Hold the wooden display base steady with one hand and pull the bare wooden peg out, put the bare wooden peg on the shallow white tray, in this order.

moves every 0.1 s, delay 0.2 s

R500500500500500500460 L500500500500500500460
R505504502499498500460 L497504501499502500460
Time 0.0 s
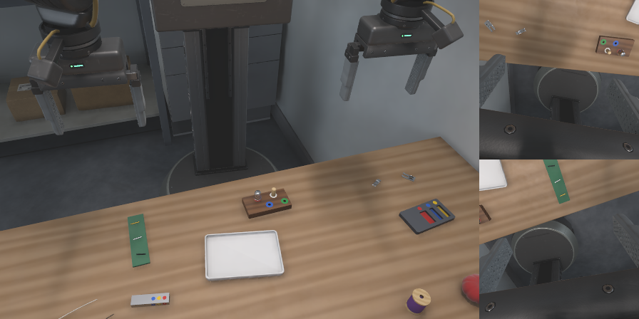C544 R449589363500600500401500483110e408508410 L561589385500600500401500483110e592509438

R512512504498494499460 L492511502498505500460
R519518506496489499460 L489517502497509500460
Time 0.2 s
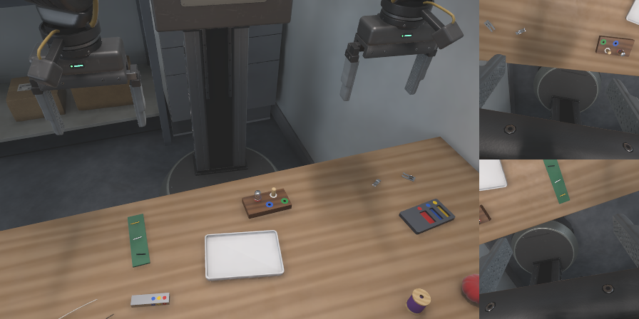C544 R449589363500600500401500483110e409508410 L561589385500600500401500483102e592509438

R522521506494485498500 L487519502496513500460
R522521505493482498500 L487519501494516500464
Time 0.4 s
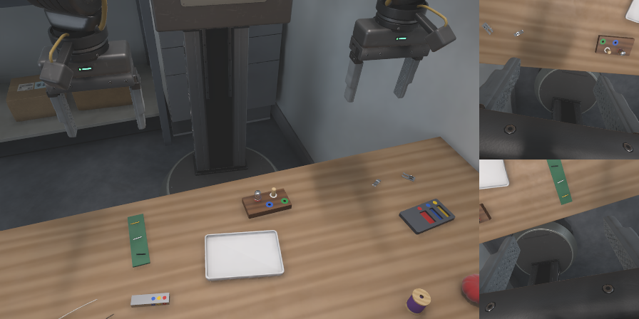C544 R451592364500600498402500478085e409508409 L559591386500600498401500487073e592510438

R522520506493480497500 L486518502493517500500
R522520506493480496500 L486518502493517500500
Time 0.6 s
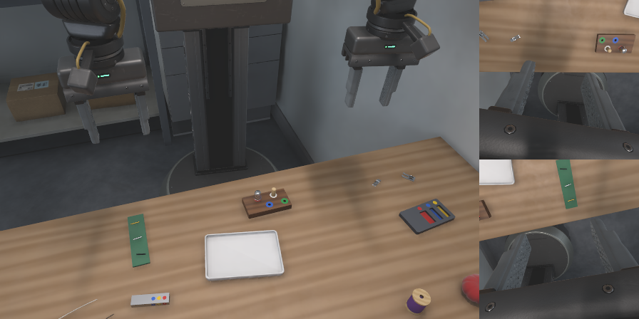C544 R456596364502600494405500469066e409510408 L557595386500600496400500496044e593511437

R523520506493480495500e497509496 L487518502494517500500
R523520506493480495500e498509496 L487519501494517501500
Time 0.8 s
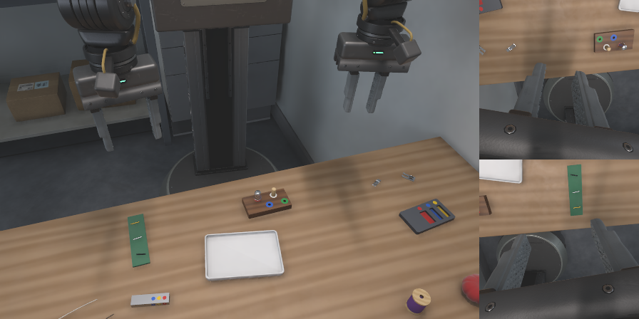C544 R459599365503600491409500459066e408512407 L555598386499600492400500504030e594513437

R523520506494480495500e498510495 L487519501494517502500
R523521507494480495500 L487519502494517502500
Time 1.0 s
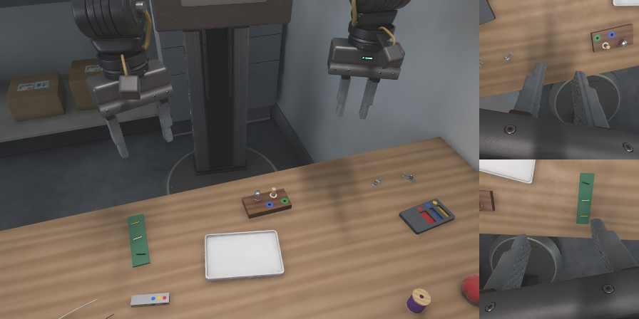C544 R463602366508599488415500448066e408514406 L552601387499599488401500515030e595515437

R523520506494480494500 L487518502494517502500e506509498
R523521507495479494500 L486519502494518503500e506511498
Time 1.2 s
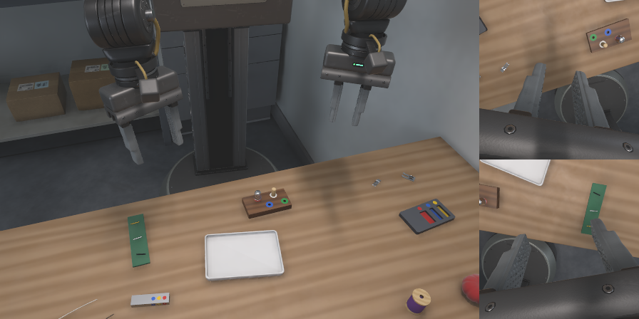C544 R468607368514598484424500435066e408515406 L549606387495599484404500529030e596517436

R522520507495480493500 L486519501494518503500
R522521508496480493500 L486519502495517503500
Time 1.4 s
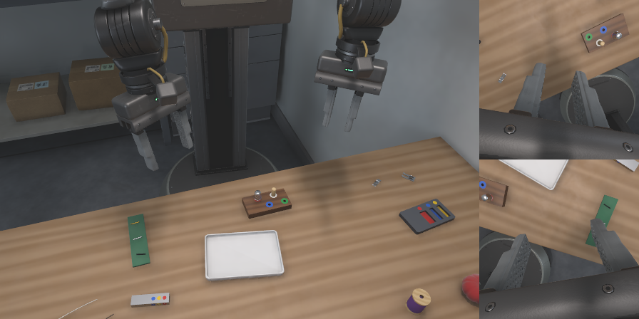C544 R473611369519597482434500425066e407518404 L546609387492598481408500540030e598519436

R522520508496480492500 L486519502495517503500
R522521508497480493500 L486518502495517504500
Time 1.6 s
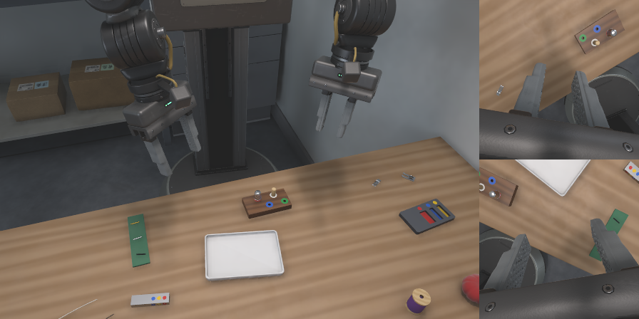C544 R477615370526595483444500417066e407521403 L544613387488597478414500550030e599521435

R522521508497480492500 L486519502495518505500
R523521508497480492500e501522493 L486519502495517505500
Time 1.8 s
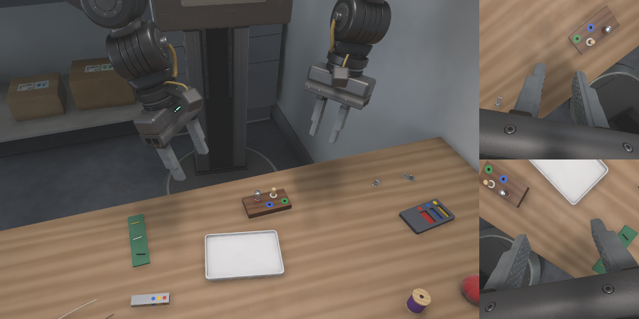C544 R481619371532593484456500410066e406525401 L541616388483596477420500559030e600524434

R522521508498480492500e501522493 L487519502495517505500
R521522508498480492500e504523493 L486519502495517505500
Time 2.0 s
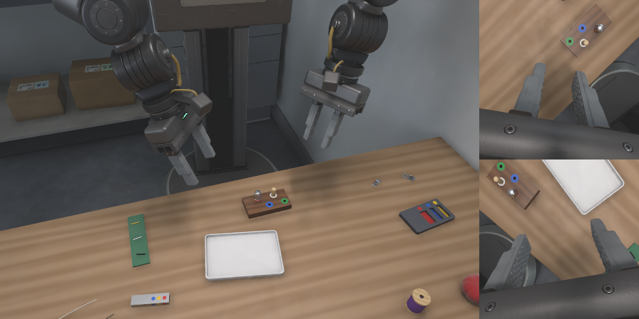C544 R485623373539591487468500405066e406530400 L539620388478595477427500568030e602528434

R521522509499480492500 L487519502496517505500
R521522509500480491500 L487520503497517505500
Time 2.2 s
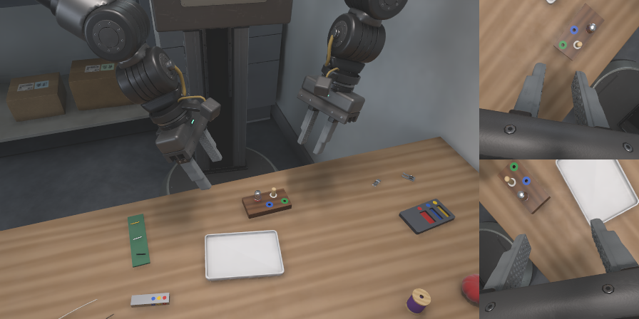C544 R490627374544589491481500402066e406534398 L536624389472593476435500576030e603531433

R520522509500479492500 L488520503497518505500
R518522509501480492500 L488520503497517505500
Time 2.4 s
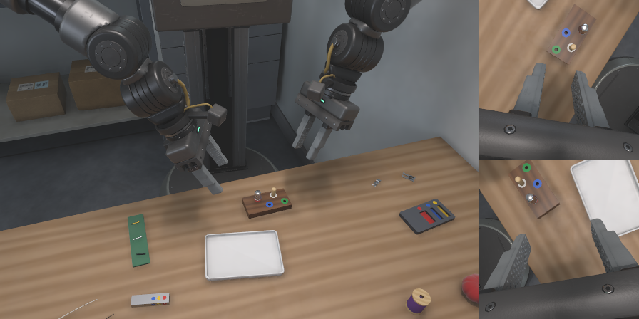C544 R494631376550587497494500400066e407538397 L533627389467592477444500583030e605535433

R517523509501481492500 L488520502497516506500e501518497
R516523508501484493500 L489520502498514505500e499517496
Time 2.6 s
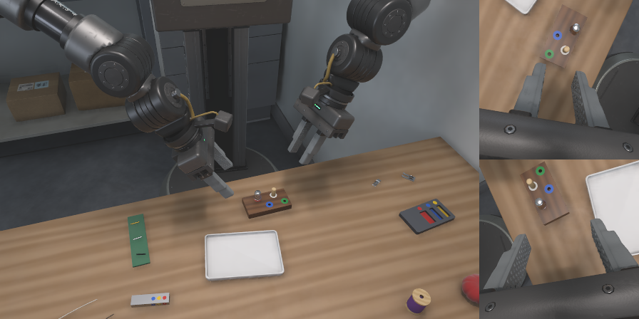C544 R497635377554584504508500400066e409544396 L531631390461590480454500589030e606540432

R514524507501488495500 L491520501498511504500
R510518505501493497500 L494515500499507502500
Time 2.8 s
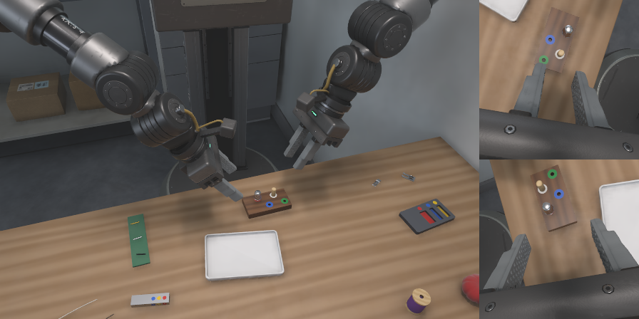C544 R501640379557581512520500402066e411549395 L529635390456588483463500593030e606543432

L497508500
hold
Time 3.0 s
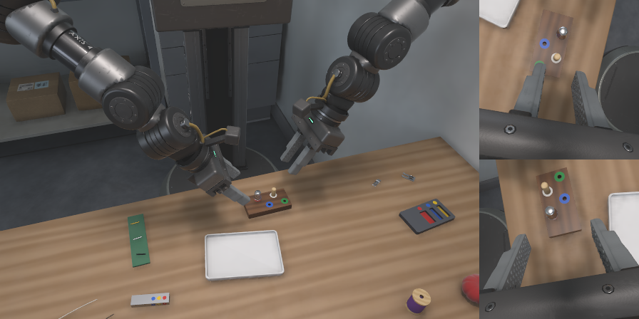C544 R503644380559579517527500404066e414553394 L527639390453587485470500595030e605546431

hold
hold
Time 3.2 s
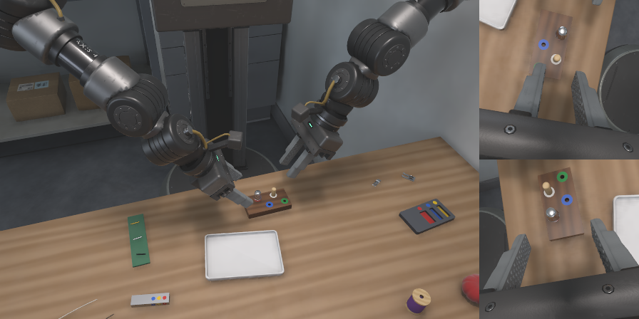C544 R504646380559579518528501404066e415556394 L527640390452587486471500596030e605548431

R504507500 L498507499500500501500
R508514500500499500500 L495514497
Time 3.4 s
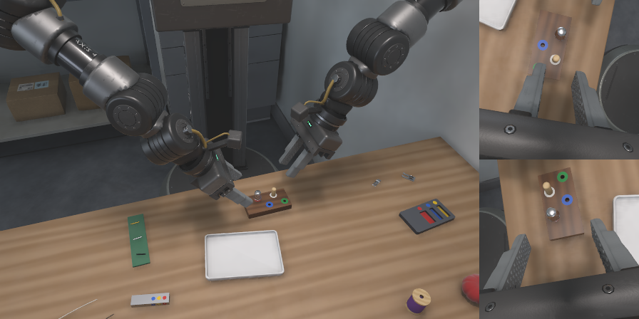C544 R504646381559579518528500404066e415556394 L527640390453587486471500596030e605548430

R512520501 L492520496
R513520502e517513499 L491520495
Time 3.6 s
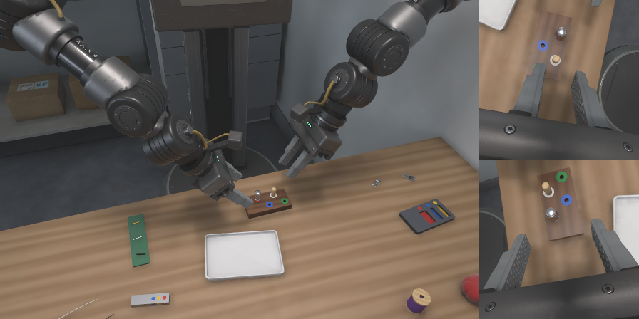C544 R505647381559579517528500404066e415556394 L526641390452587486472500596030e605549430

R512519502499500500500 L490519497
R511517503 L491517498
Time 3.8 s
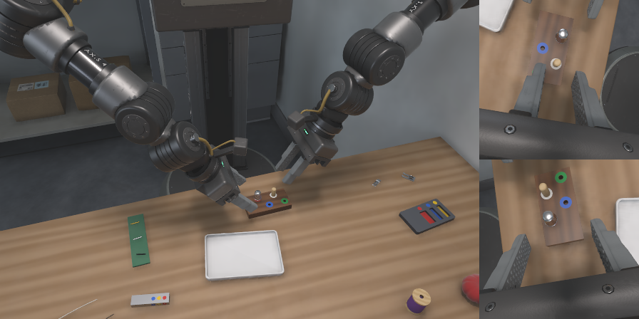C544 R507651381559579518529500404066e418559393 L525645389452586486471500596030e604552429

R510515503 L492515498
R509513503 L493513498
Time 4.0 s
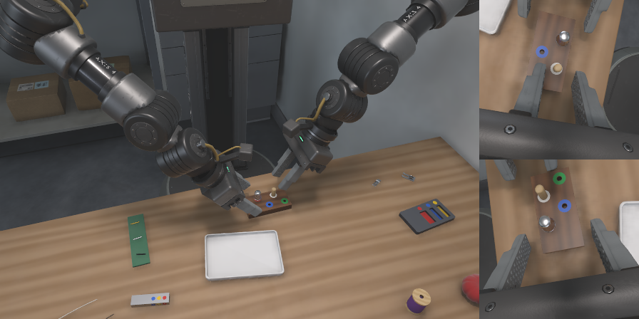C544 R509654381559579518529500404066e421561393 L523649388452586486472500596030e602555428

R507511503 L493511498
R506508502 L495508498
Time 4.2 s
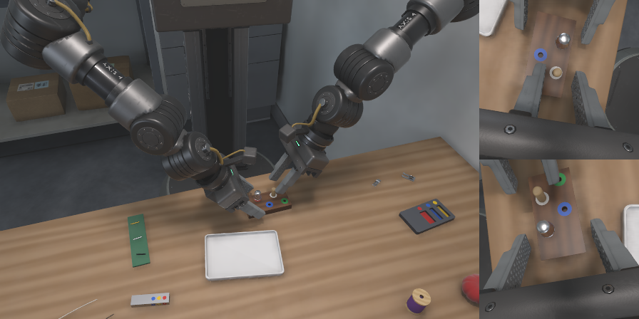C544 R511657381559579518529500404066e423564393 L521651388452586486472500596030e600557427

L497505499
R501502500
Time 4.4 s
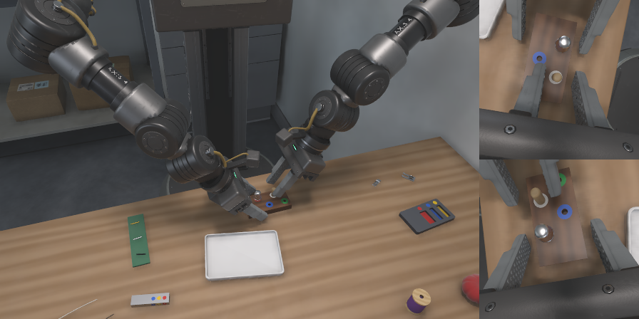C544 R513659382559579518529500404066e425566393 L520653388452586486472500596030e599559426

hold
hold
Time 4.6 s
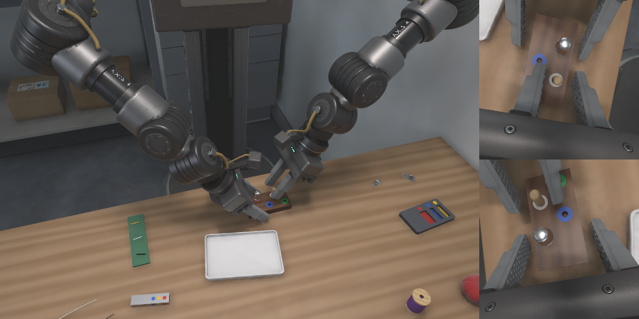C544 R513660382559579518529500404066e426567393 L520654387452586486471500596030e598560426

hold
R500500501500500500466 L500500500500500500470
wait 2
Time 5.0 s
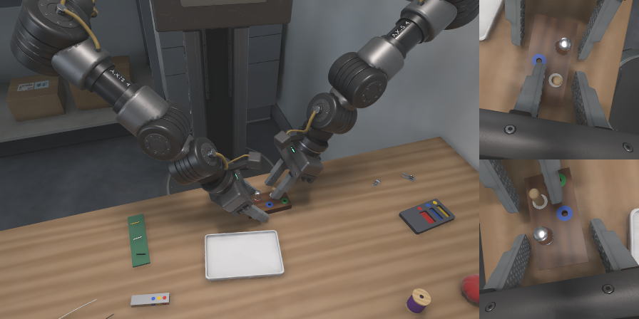C544 R513660382559579518529500404066e426567393 L520654388452586486471500596030e598560426

hold
hold
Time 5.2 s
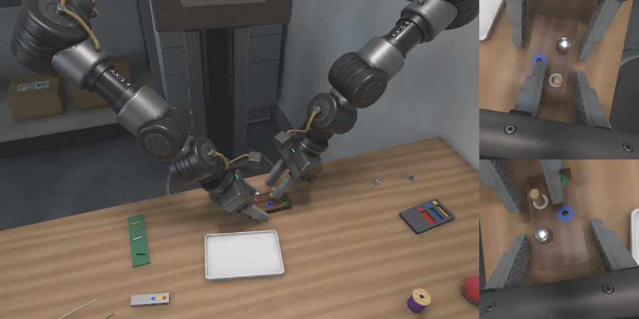C544 R513660382559579518529500404059e426567393 L520654387452586486471500596028e598560426

hold
hold
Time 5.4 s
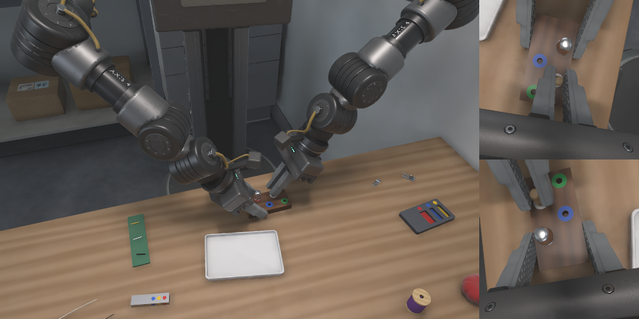C544 R513660382559579518529500404050e426567393 L520654387452586486471500596009e598560426

R500502499
R500505499
R500506499 L500498501
R500507499
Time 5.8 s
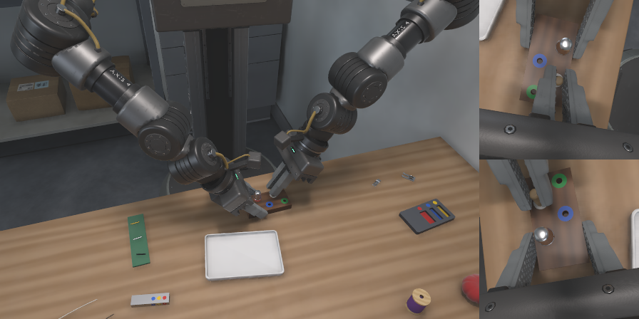C544 R513660382559579518529500404050e426567393 L520654387452586486471500596009e598560426

L500496500
L500494500e500493499
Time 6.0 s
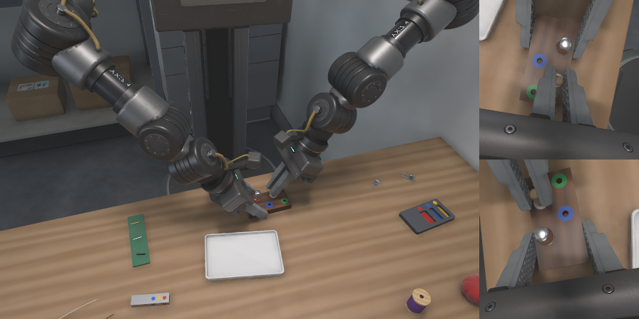C544 R513660382559579518530500404050e426567393 L520654387452586485471501596009e598561426

L500491500e501492500
L499489500e501490500
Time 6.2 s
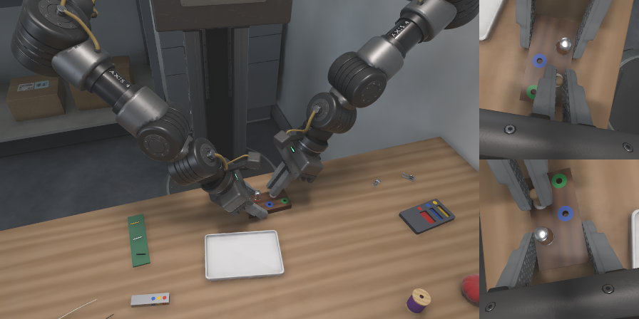C544 R513660382560578518530500405050e426567393 L520654387452587485471500596009e598560426

L499487501
R499507500 L500486501
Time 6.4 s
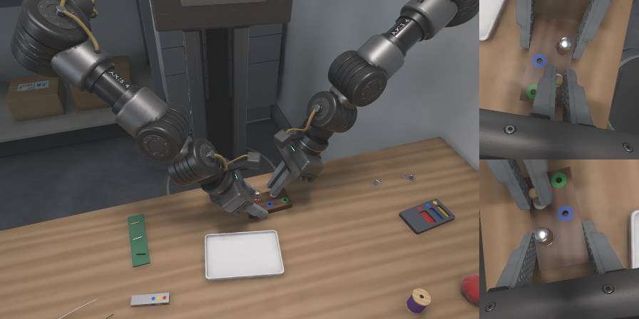C544 R513660382560578519530500405050e425567393 L520653387452587485471500596009e598559426

R499505500 L501484501
R499504499 L501483500
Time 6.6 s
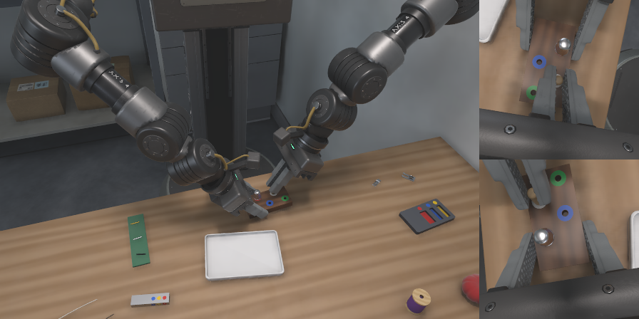C544 R513660382560578519530500405050e425567393 L519652387452587485471500596009e598558425

R498503499 L500483500
R497503499 L500485500
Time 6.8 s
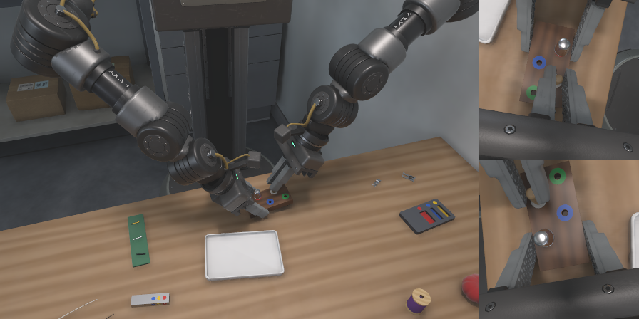C544 R514659382560578519530500405050e425567393 L520650388452587485471500596009e598557426

R500499500
L501497500
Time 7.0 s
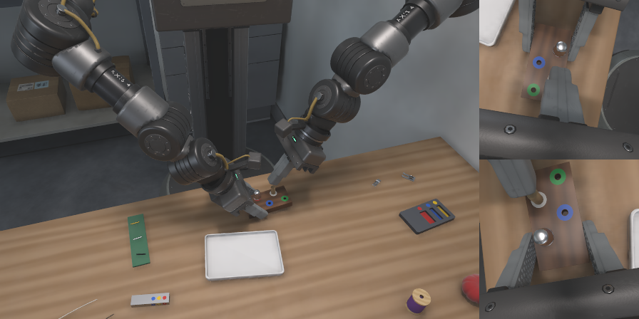C544 R513660382559579518529500404050e426567393 L519647388452586486471500596000e599555426

hold
hold
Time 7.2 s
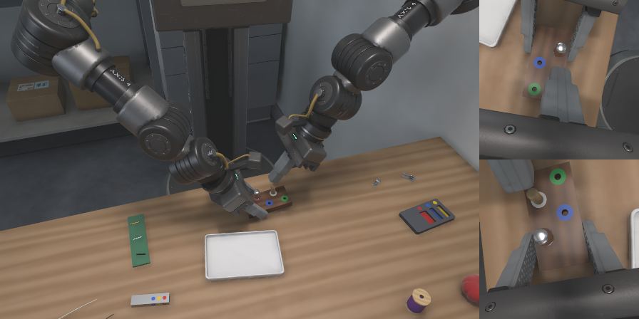C544 R513660382559579518529500404050e426567393 L520645387452586486471500596000e599554426

R500500500499500503500 L500500500500500500522
R500501500498500506500 L500500500
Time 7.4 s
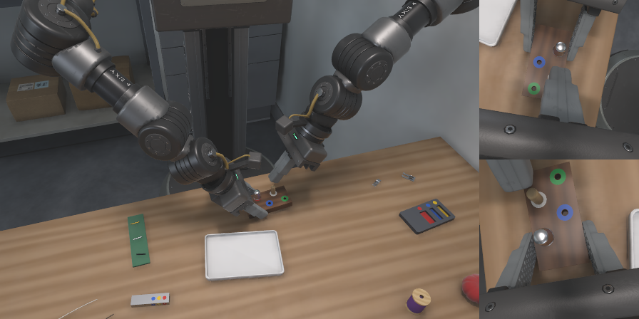C544 R513660382559579518529500404050e426567393 L520645388452586486471500596000e599553427

R501501500497500508500
R501501501498500507500
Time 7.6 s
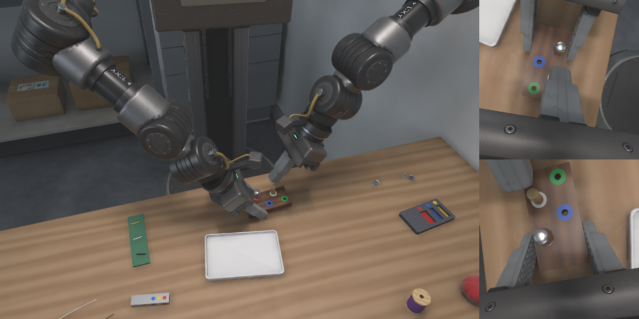C544 R513660382557580517529500404050e426566393 L520645388452586486471500596000e599553427

hold
R499500500499500502500e501501500
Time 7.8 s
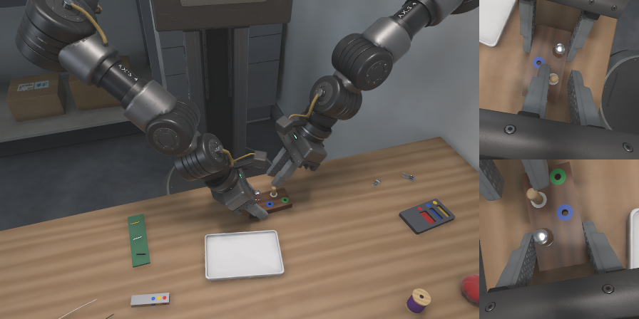C544 R513660382553583516529499404050e429565393 L520645388452586486471500596022e599553426

hold
hold
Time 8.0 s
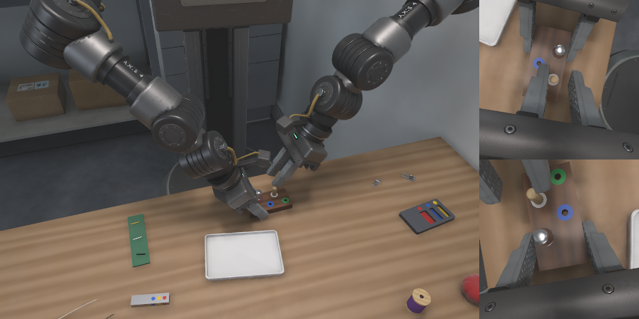C544 R513660382551585515529500404050e431563393 L520645388452586486471500596022e599553427

hold
R501499501500500500513 L503505501499500503500
